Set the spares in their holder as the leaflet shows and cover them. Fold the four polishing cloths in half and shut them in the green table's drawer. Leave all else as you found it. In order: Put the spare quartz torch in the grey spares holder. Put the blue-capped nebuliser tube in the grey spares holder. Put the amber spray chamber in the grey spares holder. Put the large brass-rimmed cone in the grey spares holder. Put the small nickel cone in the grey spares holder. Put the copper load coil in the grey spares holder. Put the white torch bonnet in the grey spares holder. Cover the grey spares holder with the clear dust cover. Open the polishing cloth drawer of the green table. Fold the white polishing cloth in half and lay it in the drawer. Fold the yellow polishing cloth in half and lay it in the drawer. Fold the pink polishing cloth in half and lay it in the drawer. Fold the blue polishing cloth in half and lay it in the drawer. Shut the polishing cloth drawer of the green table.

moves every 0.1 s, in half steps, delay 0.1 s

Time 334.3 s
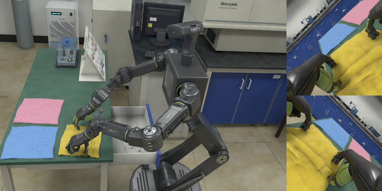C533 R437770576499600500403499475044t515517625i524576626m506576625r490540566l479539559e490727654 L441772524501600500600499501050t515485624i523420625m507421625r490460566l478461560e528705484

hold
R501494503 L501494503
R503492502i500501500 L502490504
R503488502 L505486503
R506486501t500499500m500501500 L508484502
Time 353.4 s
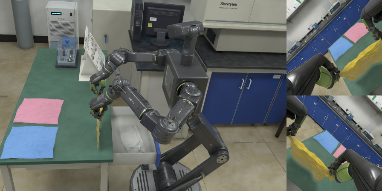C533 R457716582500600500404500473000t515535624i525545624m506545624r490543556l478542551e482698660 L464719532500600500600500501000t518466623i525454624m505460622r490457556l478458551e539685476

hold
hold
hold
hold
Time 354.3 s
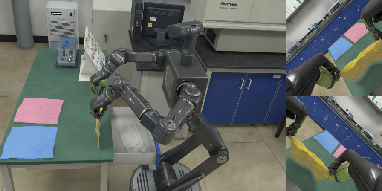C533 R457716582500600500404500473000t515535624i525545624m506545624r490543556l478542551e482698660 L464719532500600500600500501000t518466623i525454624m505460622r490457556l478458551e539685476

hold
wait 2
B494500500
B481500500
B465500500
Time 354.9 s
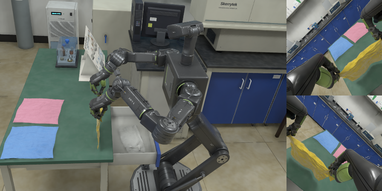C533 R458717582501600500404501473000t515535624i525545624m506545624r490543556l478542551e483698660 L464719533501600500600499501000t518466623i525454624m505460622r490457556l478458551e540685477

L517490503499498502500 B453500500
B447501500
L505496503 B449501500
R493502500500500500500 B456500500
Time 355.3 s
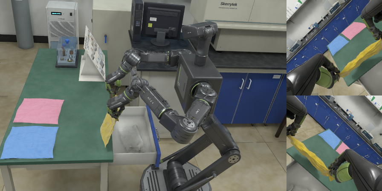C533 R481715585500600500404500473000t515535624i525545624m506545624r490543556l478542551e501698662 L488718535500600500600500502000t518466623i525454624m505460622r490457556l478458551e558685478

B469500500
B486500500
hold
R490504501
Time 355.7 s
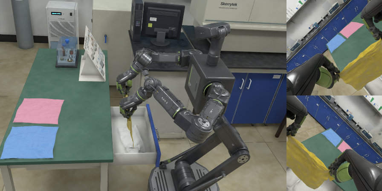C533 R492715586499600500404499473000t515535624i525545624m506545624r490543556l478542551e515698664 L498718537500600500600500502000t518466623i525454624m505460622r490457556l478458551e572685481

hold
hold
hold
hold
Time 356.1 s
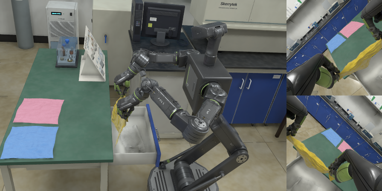C533 R490716586500600500404500473000t515535624i525545624m506545624r490543556l478542551e515698664 L496719536500600500600500502000t518466623i525454624m505460622r490457556l478458551e571685481

hold
hold
hold
hold
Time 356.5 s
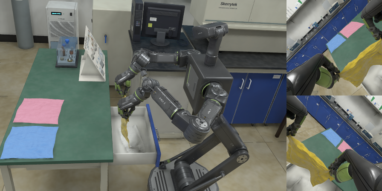C533 R490716586500600500404500473000t515535624i525545624m506545624r490543556l478542551e515698664 L497719536500600500600500502000t518466623i525454624m505460622r490457556l478458551e571685481

hold
hold
hold
hold
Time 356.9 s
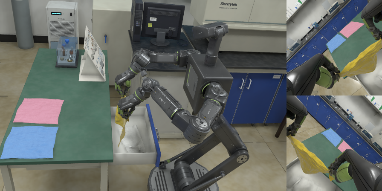C533 R490716586500600500404500473000t515535624i525545624m506545624r490543556l478542551e515698664 L497719536500600500600500502000t518466623i525454624m505460622r490457556l478458551e571685481

hold
hold
hold
hold
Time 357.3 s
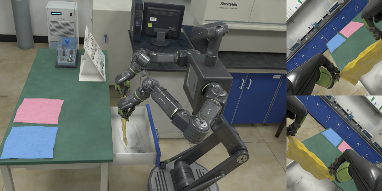C533 R490716586500600500404500473000t515535624i525545624m506545624r490543556l478542551e515698664 L497719536500600500600500502000t518466623i525454624m505460622r490457556l478458551e571685481

hold
R506498506 L506498506
R508498510 L508498510
R512498516 L512496516
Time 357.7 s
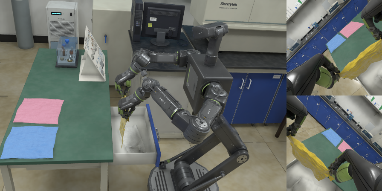C533 R491716586500600500404500473000t515535624i525545624m506545624r490543556l478542551e515698664 L497719537500600500600500502000t518466623i525454624m505460622r490457556l478458551e571685481

R514498520e501490519 L514496520
R519498523e501480526 L517498522
R521498524e502486524 L521500524
R520500525e503496523 L522500526
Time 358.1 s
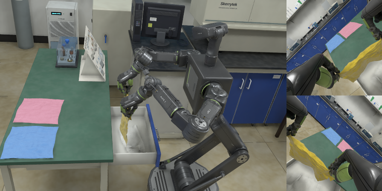C533 R494716590500600500404500473000t515535624i525545624m506545624r490543556l478542551e515696668 L500719541500600500600500502000t518466623i525454624m505460622r490457556l478458551e571685481

R520502525e503494530 L520504525
R522504526e504482528 L520504525
R522502526e505486531 L520502525
R521504524 L520502525
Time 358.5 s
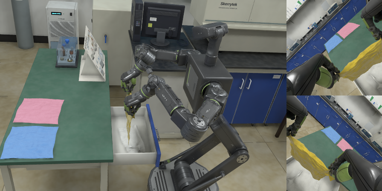C533 R498717595500600500404500474000t515535624i525545624m506545624r490543556l478542551e516694674 L504720546500600500600500502000t518466623i525454624m505460622r490457556l478458551e569685482

R521504524 L520504525
R521508524 L521508524
R521506524 L521506524
R521506524 L520508525
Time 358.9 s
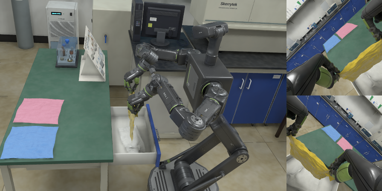C533 R502719600500600500404500473000t515535624i525545624m506545624r490543556l478542551e517694679 L508721551500600500600500502000t518466623i525454624m505460622r490457556l478458551e567684483

R518506524e507490527 L520508525
R518508524e509480533 L521508524
R521510524e508492526 L519508523
R520510521e507500523 L519510523
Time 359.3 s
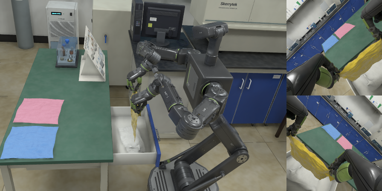C533 R506721605500600500404500473000t515535624i525545624m506545624r490543556l478542551e519693685 L512723556500600500600500502000t518466623i525454624m505460622r490457556l478458551e564685485

R520512521e508504518 L519512523
R518510520e508508518 L517512522
R517516522 L518514520
R517518519 L518516520
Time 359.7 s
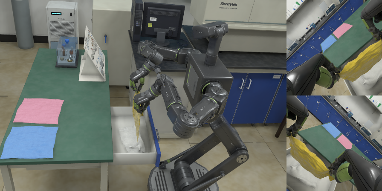C533 R510724610500600500404500473000t515535624i525545624m506545624r490543556l478542551e520694689 L516727561500600500600500502000t518466623i525454624m505460622r490457556l478458551e561685487

R518518517 L517518519
R516520516 L516520516
R514520515 L514522515
R514522515 L513522514502500501500
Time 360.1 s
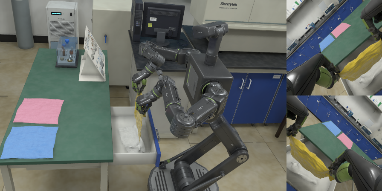C533 R513729613500600500404500473000t515535624i525545624m506545624r490543556l478542551e522697693 L519731564500600499600500502000t518466623i525454624m505460622r490457556l478458551e558687489

R514524515 L513522514
R512522512 L514522513
R513524510 L512524512
R512524512 L512524512
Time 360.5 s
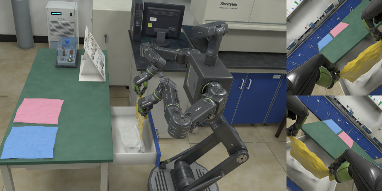C533 R515734616500600500404500473000t515535624i525545624m506545624r490543556l478542551e524700696 L522737567500600500600500502000t518466623i525454624m505460622r490457556l478458551e556690491

R512524512 L510526511
R510526511 L510526511
R508526510 L508524510e493512505
R509524508 L509522508e492506509
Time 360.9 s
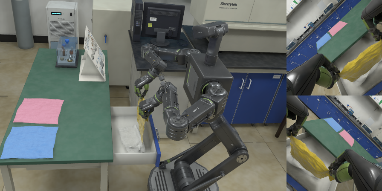C533 R517740618500600500404500473000t515535624i525545624m506545624r490543556l478542551e526703699 L524743569500600500600500502000t518466623i525454624m505460622r490457556l478458551e554694493

R509518505 L508520507
R507512504 L507514504
R505510503e503498506 L503510502
hold
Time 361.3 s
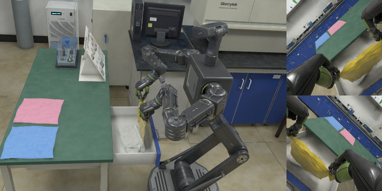C533 R518744619500600500404500473000t515535624i525545624m506545624r490543556l478542551e528707701 L525747571500600500600500502000t518466623i525454624m505460622r490457556l478458551e553696494

L502500501
R502500501
hold
hold
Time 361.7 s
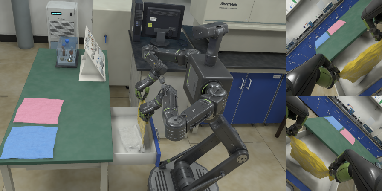C533 R518745620500600500404500473000t515535624i525545624m506545624r490543556l478542551e528706701 L525747571500600500600500502000t518466623i525454624m505460622r490457556l478458551e552697494

hold
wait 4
R500502500 L503502499
R500506500 L501506498
R498512499 L498512499
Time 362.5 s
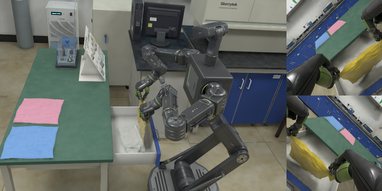C533 R518745620500600500404500473000t515535624i525545624m506545624r490543556l478542551e528706701 L525748571500600500600500502000t518466623i525454624m505460622r490457556l478458551e553697494

R497516498 L497516498
R494520499 L494520499
R491522499 L490522497
R487520499 L487518499
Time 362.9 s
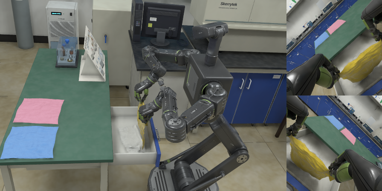C533 R517749619500600500404500473000t515535624i525545624m506545624r490543556l478542551e529708701 L524751570500600500600500502000t518466623i525454624m505460622r490457556l478458551e553699494

R482516499 L482516499
R480514498 L480514498
R480514498 L480514498
R480514498 L480514498
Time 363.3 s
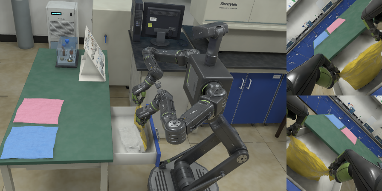C533 R513753619500600500404500474000t515535624i525545624m506545624r490543556l478542551e530710702 L520756570500600500600500502000t518466623i525454624m505460622r490457556l478458551e553701494

R480514498 L480514498
R482516499 L483516497
R485518498 L483516497
R485518498 L482516499
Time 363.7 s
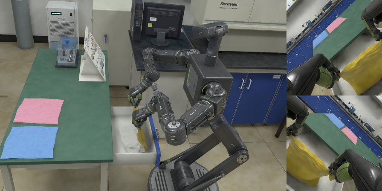C533 R508757618500600500404500473000t515535624i525545624m506545624r490543556l478542551e530712702 L515759569500600500600500502000t518466623i525454624m505460622r490457556l478458551e554703494

R483518497 L484518500
R482518499 L485518498
R485518498 L485518498
R485518498 L485518498
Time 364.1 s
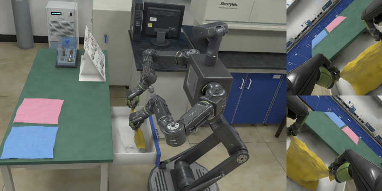C533 R504761618500600500404500473000t515535624i525545624m506545624r490543556l478542551e530714702 L511764569500600500600500502000t518466623i525454624m505460622r490457556l478458551e553705495

R485518498 L485518498e496500502
R485518498 L485518498
R484520500 L482516499
R485518498e498500496 L485518498
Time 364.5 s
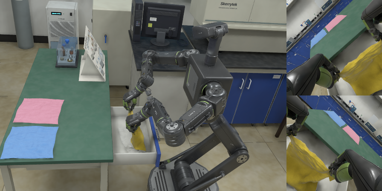C533 R501766618500600500404500474000t515535624i525545624m506545624r490543556l478542551e531715701 L507768568500600500600500502000t518466623i525454624m505460622r490457556l478458551e553706496

R485518498 L483518497
R483516497 L485518498
R485520498 L485518498
R485518498 L484518500
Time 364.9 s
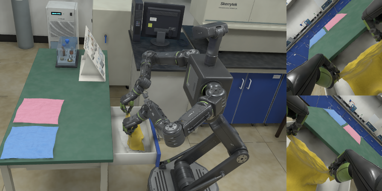C533 R497770617500600500404500474000t515535624i525545624m506545624r490543556l478542551e530716700 L504772568500600500600500502000t518466623i525454624m505460622r490457556l478458551e552708497

R484518500 L484518500
R484518500 L485518498
R485518498 L485518498
R488516497 L487516499
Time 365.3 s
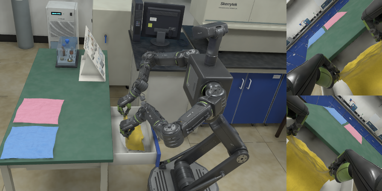C533 R493775617500600500404500474000t515535624i525545624m506545624r490543556l478542551e530718699 L499777568500600500600500502000t518466623i525454624m505460622r490457556l478458551e552710498

R489514498 L488512497
R491510499 L492510498
R496506500 L496506500
L497502501
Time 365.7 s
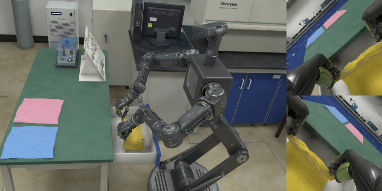C533 R490778616500600500404500473000t515535624i525545624m506545624r490543556l478542551e530720698 L496780567500600500600500502000t518466623i525454624m505460622r490457556l478458551e551712499

R500498500
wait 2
L503498499
hold
R503498499
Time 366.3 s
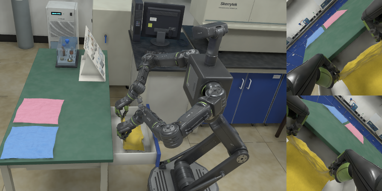C533 R489779616500600500404500474000t515535624i525545624m506545624r490543556l478542551e530720698 L496781567500600500600500502000t518466623i525454624m505460622r490457556l478458551e551712500

L501498498
hold
R501498498
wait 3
R506498501 L507498500
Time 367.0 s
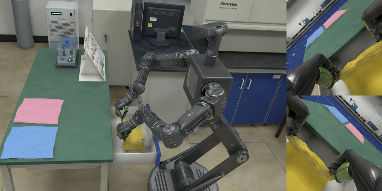C533 R489779616500600500404500474000t515535624i525545624m506545624r490543556l478542551e530720697 L496781567500600500600500502000t518466623i525454624m505460622r490457556l478458551e551712499

R511498502 L511498502
R517498503 L515500502
R519500504 L520500502
R524502502 L524502502
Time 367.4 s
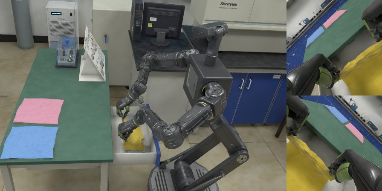C533 R492779616500600500404500474000t515535624i525545624m506545624r490543556l478542551e531720698 L498781567500600500600500502000t518466623i525454624m505460622r490457556l478458551e552713499

R527504502 L524504502e501498498
R527504504 L526506503e501500498
R526504503 L526506503
R527508502e503502502 L526508503
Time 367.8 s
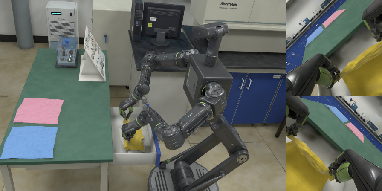C533 R497780617500600500404500474000t515535624i525545624m506545624r490543556l478542551e532722699 L503783568500600500600500502000t518466623i525454624m505460622r490457556l478458551e553713498

R526510503 L524510502
R524510502 L524512502
R524512502 L524512502
R520512502 L521512500
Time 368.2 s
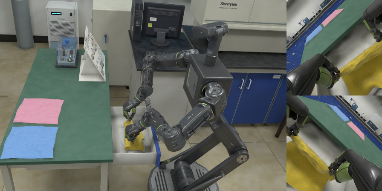C533 R502783618500600500404500474000t515535624i525545624m506545624r490543556l478542551e534723700 L508785569500600500600500502000t518466623i525454624m505460622r490457556l478458551e554715498

R517512503 L518510501
R513508501 L512508503
R509506501 L508506502
L504502500
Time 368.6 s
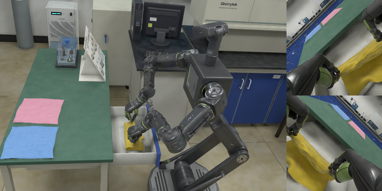C533 R505785618500600500404500474000t515535624i525545624m506545624r490543556l478542551e535725701 L511788569500600500600500502000t518466623i525454624m505460622r490457556l478458551e555718498

hold
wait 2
R504498500 L504498500
R506500501 L506500501
R511502502 L509502501
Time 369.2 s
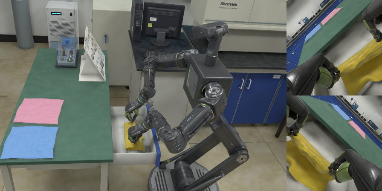C533 R505786618500600500404500474000t515535624i525545624m506545624r490543556l478542551e535725701 L512788569500600500600500502000t518466623i525454624m505460622r490457556l478458551e555718498

R512504503 L511504502
R512506503 L512506503
R512506503 L514506504
R514508504 L515508502
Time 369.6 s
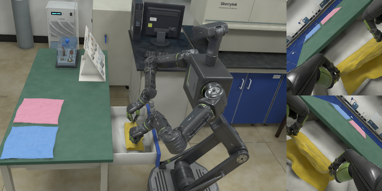C533 R508787619500600500404500474000t515535624i525545624m506545624r490543556l478542551e536726701 L514789569500600500600500502000t518466623i525454624m505460622r490457556l478458551e556719498

R514510504502498501500 L515510502501500498500
R512510503 L514510504
R511510502 L512508503
R511512502 L512510503
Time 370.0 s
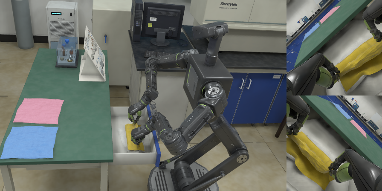C533 R510789619500600500404500473000t515535624i525545624m506545624r490543556l478542551e537727702 L517792570501600500600499502000t518466623i525454624m505460622r490457556l478458551e557721498

R510512503 L511512504
R508512502 L510512503
R507512504e500502500 L508510502e497504505
R506512501e500502500 L508512502e496504507
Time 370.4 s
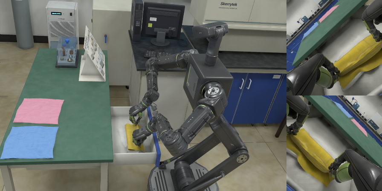C533 R512793620500600500404500473000t515535624i525545624m506545624r490543556l478542551e538729702 L519795571501600500600499502000t518466623i525454624m505460622r490457556l478458551e557723499

R503514502e503504499 L505514503
R502514501 L502514501
R500514500 L498514499
R498512499 L498512499
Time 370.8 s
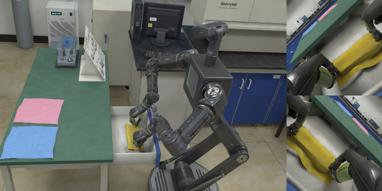C533 R512796620500600501404500473000t515535624i525545624m506545624r490543556l478542551e539730702 L520798571501600500600499502000t518466623i525454624m505460622r490457556l478458551e557724499

R497508498 L497510498
R496506500 L496506500
R497504501 L497502501
L500500500
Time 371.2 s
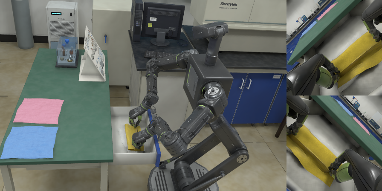C533 R511798620500600501404500473000t515535624i525545624m506545624r490543556l478542551e539731701 L519800571501600500600499502000t518466623i525454624m505460622r490457556l478458551e557725500

hold
L503500499
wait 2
Li494512494
Rt502525489i495493496m498492494l500500501 Lt500478492i495509496m499503498r500500501
R503498499t501510496i498504500m500506499r500498504 Lt499492497i499497500m501489502r500501504l501502502
R504498500t500492500i500519502m501520501r500496506l501499504 L504498500t498507501i501482502m502475504r500502508l501502505
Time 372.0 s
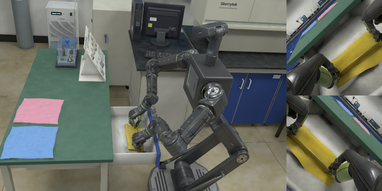C533 R511798620500600500404500473000t515535624i524545624m507545624r490543556l478542551e539731701 L519800571501600500600499502000t517466623i524453624m506459622r490457556l478458551e557725500

R507498500t499485501i501521501m500521501r500499505l501498505 L506498501t497514502i501479501m501472504r500501505l501502507
R508498502t499483502i500517500m499521501r500500503 L506498501t498516502i501479500m499477502l500501506
R508498502i500511500m499511501r500500502 L506498501t499509501i499489499m499490500r500500502
R506498501t500497500m499504500r500500502l500500502 L506498501t500503500
